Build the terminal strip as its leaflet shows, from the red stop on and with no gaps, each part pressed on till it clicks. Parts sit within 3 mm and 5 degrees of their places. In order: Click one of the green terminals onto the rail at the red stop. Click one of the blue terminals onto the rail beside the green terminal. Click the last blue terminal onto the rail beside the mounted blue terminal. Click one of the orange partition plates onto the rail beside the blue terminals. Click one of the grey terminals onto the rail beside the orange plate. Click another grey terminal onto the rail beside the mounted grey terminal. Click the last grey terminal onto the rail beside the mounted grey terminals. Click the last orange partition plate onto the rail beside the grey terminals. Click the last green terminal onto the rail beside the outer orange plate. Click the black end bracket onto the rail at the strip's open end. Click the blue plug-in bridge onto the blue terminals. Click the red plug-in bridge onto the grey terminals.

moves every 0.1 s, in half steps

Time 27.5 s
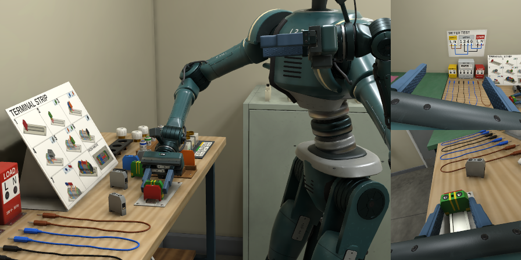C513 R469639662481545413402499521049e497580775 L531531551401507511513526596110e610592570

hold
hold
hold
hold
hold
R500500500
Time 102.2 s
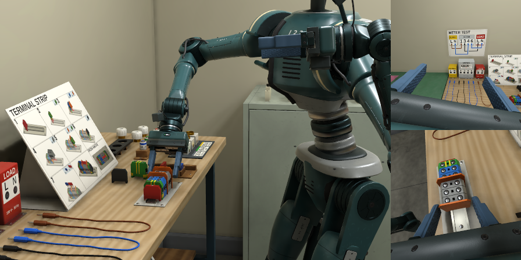C513 R473635684485575435402499521064e497562786 L530532551401507511513526596110e610592570

hold
hold
R500484504504500498500
R500462511506500499503
R491444524504504500500
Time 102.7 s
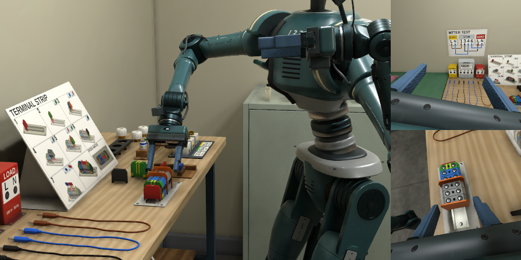C513 R473630686486576437402499521066e497559787 L530532551401507511513526596110e610593570

R475436542500510500500
R457452561497516499500
R446480575498520501500
R439504580498522501500
R442516576496522502500
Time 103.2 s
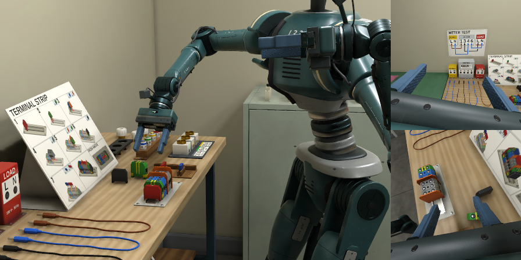C513 R461623704475575439407499537066e507554798 L530532551401507511513526596110e610593570

R453520562498518501500
R465516544498514501500e511492510
R480510524e504492505
Re503500503
hold
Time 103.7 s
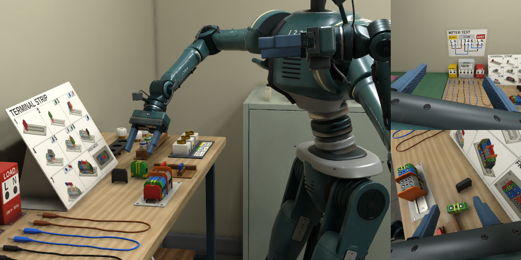C513 R455625712470574440410499544066e511553801 L530532551401507511513526596110e610593570

R500500500
hold
hold
R501512497498500501500
R503528497496502500500
R504542498496502500500
